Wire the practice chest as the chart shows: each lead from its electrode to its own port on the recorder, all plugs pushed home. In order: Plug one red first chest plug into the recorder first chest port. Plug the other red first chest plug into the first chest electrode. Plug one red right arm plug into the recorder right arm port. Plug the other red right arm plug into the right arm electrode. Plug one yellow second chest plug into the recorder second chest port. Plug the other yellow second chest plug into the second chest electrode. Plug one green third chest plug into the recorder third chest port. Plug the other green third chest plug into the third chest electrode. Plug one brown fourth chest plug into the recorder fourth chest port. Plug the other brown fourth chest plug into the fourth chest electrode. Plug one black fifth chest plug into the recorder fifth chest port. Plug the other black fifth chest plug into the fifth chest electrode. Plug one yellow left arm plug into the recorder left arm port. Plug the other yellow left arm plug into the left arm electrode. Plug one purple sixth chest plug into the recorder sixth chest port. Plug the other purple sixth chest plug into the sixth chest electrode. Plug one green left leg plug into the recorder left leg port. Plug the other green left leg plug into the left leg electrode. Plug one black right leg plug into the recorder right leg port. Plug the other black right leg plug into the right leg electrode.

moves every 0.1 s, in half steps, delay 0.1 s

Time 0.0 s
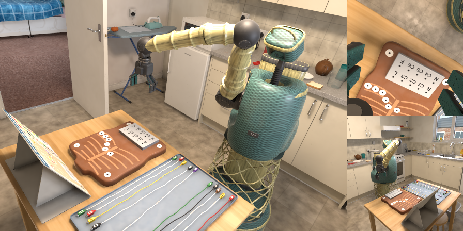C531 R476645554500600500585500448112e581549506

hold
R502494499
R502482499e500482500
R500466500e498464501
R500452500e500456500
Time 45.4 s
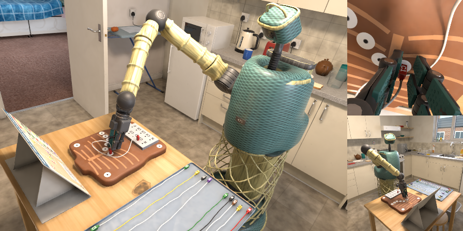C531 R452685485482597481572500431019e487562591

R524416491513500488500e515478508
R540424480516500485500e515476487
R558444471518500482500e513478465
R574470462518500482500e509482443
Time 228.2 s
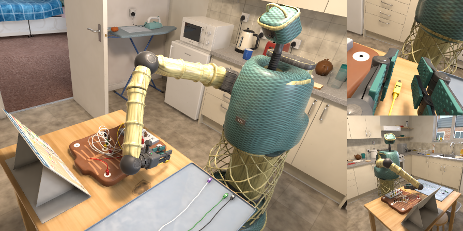C531 R512693480562528573576500435032e481602531

hold
hold
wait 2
R501500502
hold
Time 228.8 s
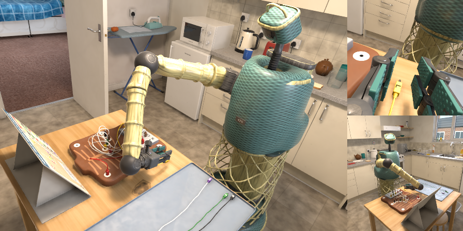C531 R512693480562528573576500435032e481602532

hold
hold
R502510499500502500497
R504522501500504500490
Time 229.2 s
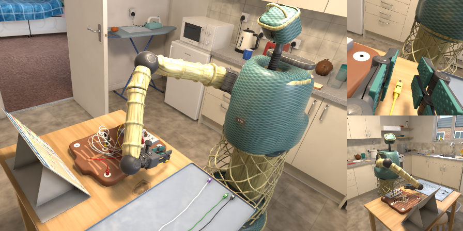C531 R513694480563528573576500434032e480602532

R505532503
R505534503500504500500e494526500
R503532503e494526500
R501526504e496520499
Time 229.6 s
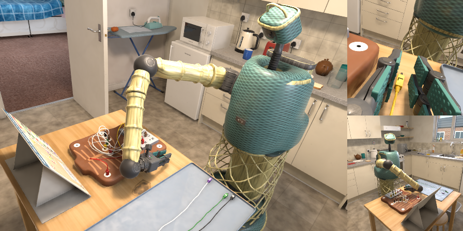C531 R513701480565528571574500433022e479607531

R502520501
R502512501500500500500
R502506501
hold
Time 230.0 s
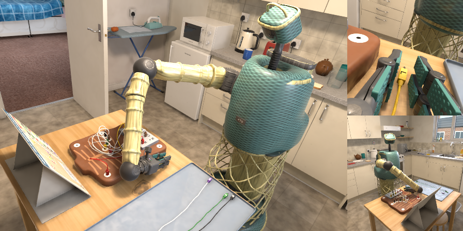C531 R513704481565527571574500432022e479609531

R502504501500500500490
R502504501500500500490
R502504501500500500490
R502504501498500501487
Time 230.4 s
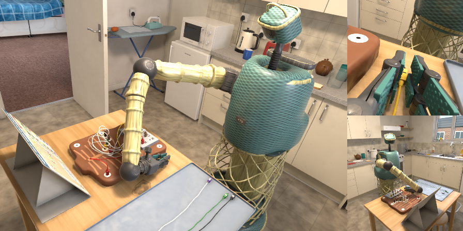C531 R514704481565527571574500432012e479609531

hold
hold
hold
hold
R502494501499500502500
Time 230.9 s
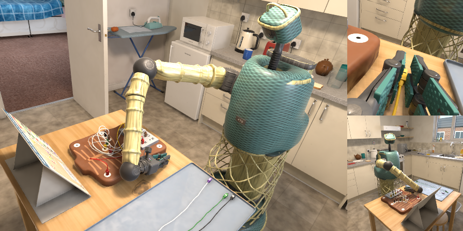C531 R514704481565527571574500433011e479609531

R501480502497500503500
R496454501493500506500
R492432502488500510500e501438533
R484416503486500515500e502424549
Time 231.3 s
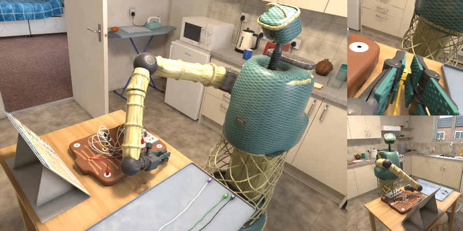C531 R512693481563536569574500433011e479600535

R476406505482500518500e505416559
R473398506480500518500e510410564
R470396505478500519500e513412567
R464404504478500519500e515422566
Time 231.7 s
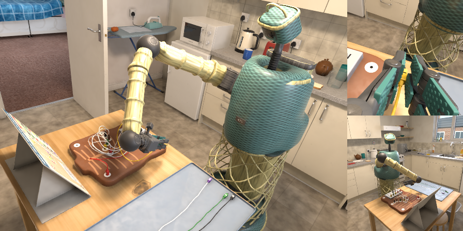C531 R506671482557555562574500433011e481582549

R454416507479500521500e515434564
R438442508479502521500
R421464508479500521500
R407482508477500521500
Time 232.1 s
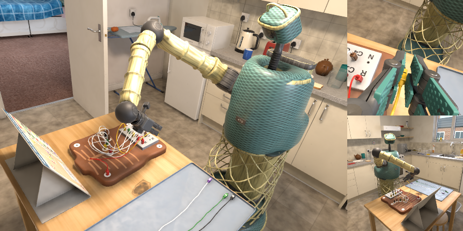C531 R494660484549570552573500432011e483571562

R403490509477500521500e496494551
R401494510478500523500e494500552
R398498509476500524500
R398498509476500524500
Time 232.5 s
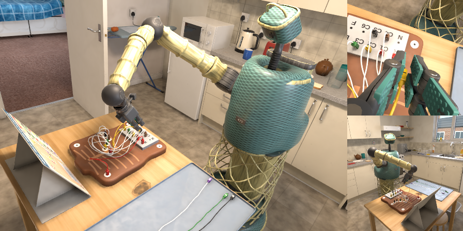C531 R472658486536585538573499432011e483570573

R399498511478500523500
R401498510478500523500e496506545
R401500510476500524500e495510547
R401502510476500524500e494514545
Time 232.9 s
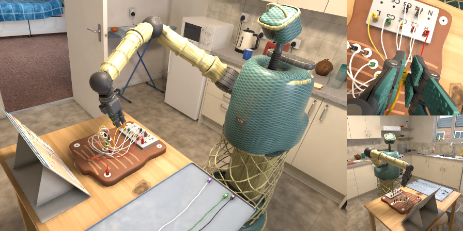C531 R450658488522595522573499431011e482571582

R399500511476500524500e493514542
R398502509476500524500e493516540
R400504508476500524500e494516537
R407514510478500523500e492524538
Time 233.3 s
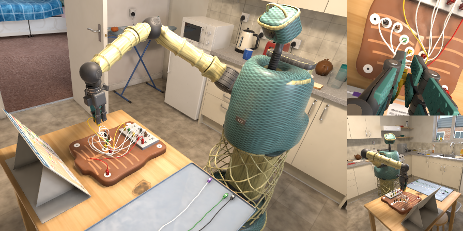C531 R428658490506600505573499432011e480574591

R415522508478500523500e492526538
R429542508479500523500e490532538
R442560508479502521500
R454570507480502518500
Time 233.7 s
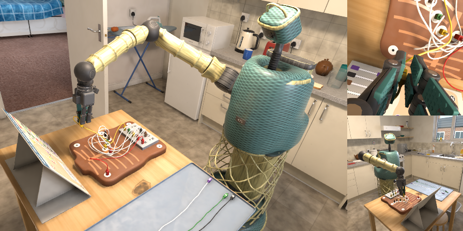C531 R412666492490599490573500431011e478581598

R464568504482500518500
R476554503487500514500
R486534502492500509500
R494518500495500506500
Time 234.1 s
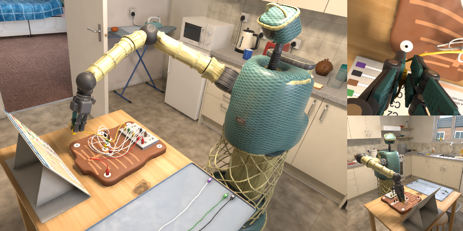C531 R406677493481596480572500431011e477586602

hold
R502502499500500500500
hold
hold
R504510501e497510505
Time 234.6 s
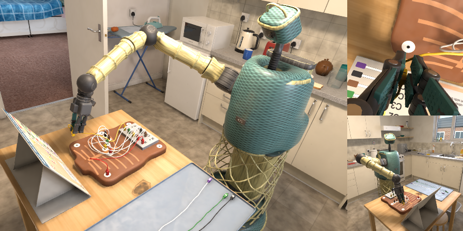C531 R406678493480596479572500431011e477586603

R507524504
R510540507
R511546509
R510544507
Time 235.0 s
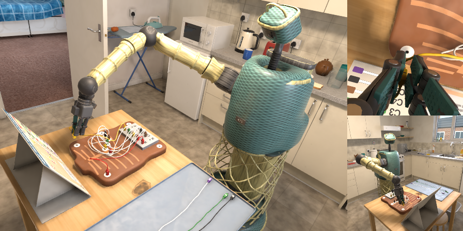C531 R407686495480596479572500431011e476589604

R505536503
R502528501e496514499
R502524499e496514499
R502524499e495514497
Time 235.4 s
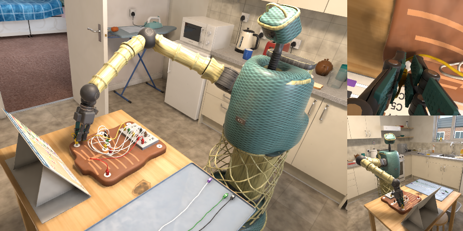C531 R408692495480596479572500431011e475591603

R502530499
R502536499
R500538500
R501526502
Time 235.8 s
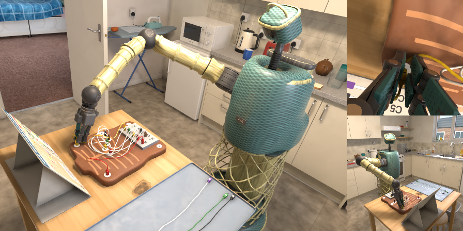C531 R408695495479595478572500431012e475592604

R501516502
R501508502
R500502500
hold
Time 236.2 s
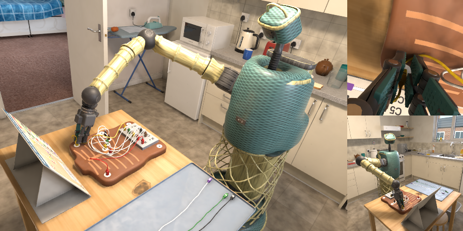C531 R408695495480595478573500431011e475592603

hold
R500502500502500499510
R501502502502500499508
hold
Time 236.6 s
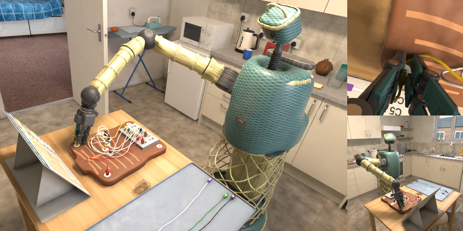C531 R408695495480596479573500431019e475592603

R502498499
R502496499
R502486499
R504472501
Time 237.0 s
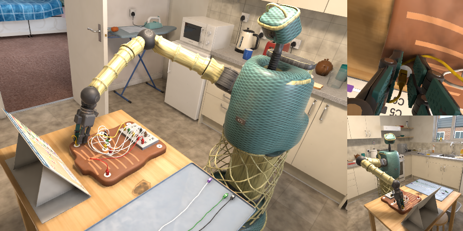C531 R408694495480596479573500431019e475592603

R511448501503500497500e507484508
R516424499506498492500e509474504
R526412495511498488500e512462490
R538414489516498485500e512458476
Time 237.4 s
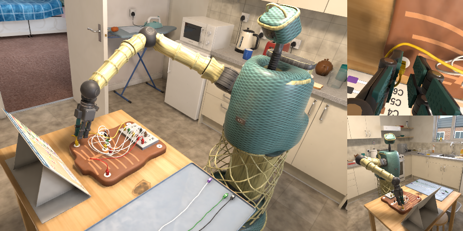C531 R411680495485597483573500432019e477586604

R559436481520498482500e508464464
R580462475520496482503e507468458
R596486472522496481500e506472455
R606500469522498481500e504476449
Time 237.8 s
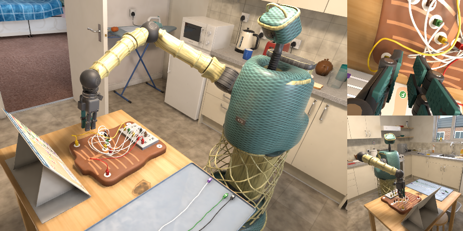C531 R427671491498600497574500433022e479579596

R609506468522498481500e503480447
R609506468522498481500e504484443
R609506468522496481500e504486441
R609508468522496481500e504488436
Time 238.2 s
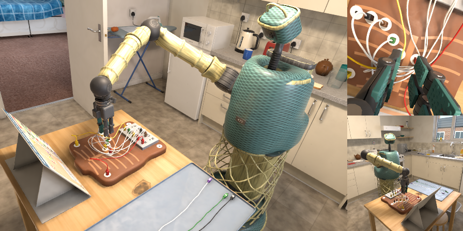C531 R450672484510599513576500435022e480575585

R609508468521498479503e504492434
R609508466521498479500e505496432
R609508466520496482500e507496429
R609510466522498481500e508500427
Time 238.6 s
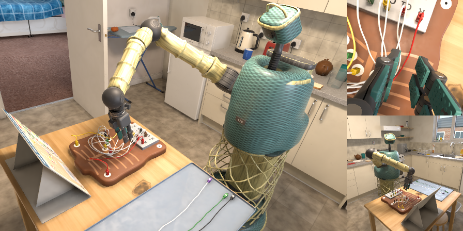C531 R473674478523593528577500436025e481573571

R609510466522498481500e507504425
R609510466522498481503e509508422
R609508466522496481500e511510422
R609510468522496481500e511516422
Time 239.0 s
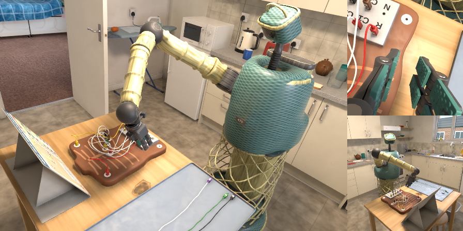C531 R493675472532585541578500438028e483574554

R607512467522498483500e513518421
R607512467522498483500e516522418
R609512466520498484500e518526418
R607512467520498482503e518530420
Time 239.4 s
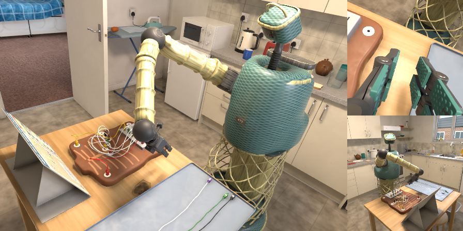C531 R516678465541573555580501440028e487578537

R607510467522498481500e522532419
R607512467522498483500e524538418
R607514467522498483500e527542419
R605514467522498483500e529544421
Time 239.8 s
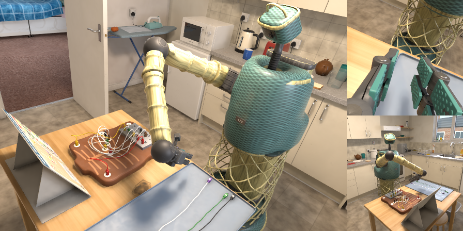C531 R539680458548558566581500441031e493586519

R600516471522498483500e530550423
R594520473520500484503e529552429
R572534481520500484500e522564439
R550544492521500486500e513572452
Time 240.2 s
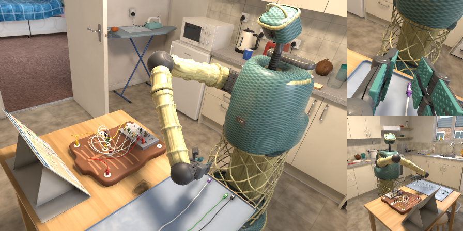C531 R560684452553541575582500443034e499597503

R525542499517500487500
R509532504512500490500
R501516504
hold
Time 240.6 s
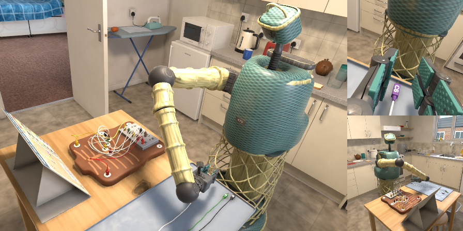C531 R565692451555527579582500443034e500607498

hold
hold
R502510499500502500494
R502522501500506500486
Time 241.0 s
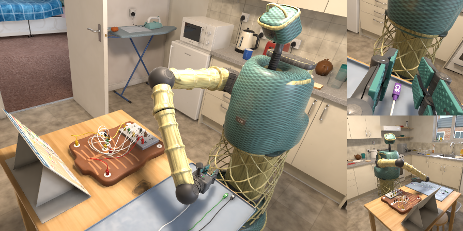C531 R565693452555527579582500442034e500607498

R501532502500506500500
R501534502500506500500
R502532501
R502526501
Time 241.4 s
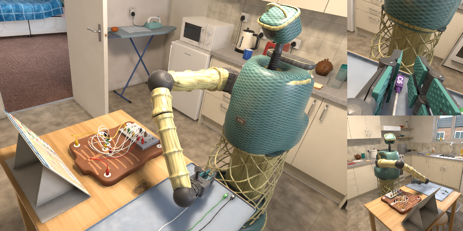C531 R565701452559527576579500439020e499612498

R501520502
R501514502
Re497506503
hold
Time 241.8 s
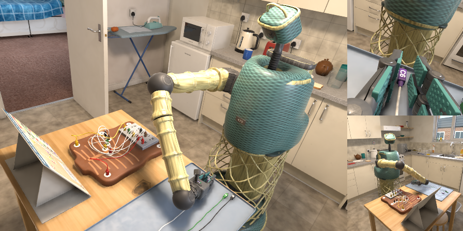C531 R565703452559527576579500439020e499614498

R500504500500500500490
R500504500500500500490
R502504499499500502490
R502504499498500501494
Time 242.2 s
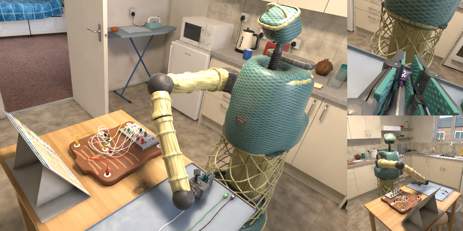C531 R565703452558527577579500439012e499614498

R502504499498500501494
R500504500498502501494
hold
hold
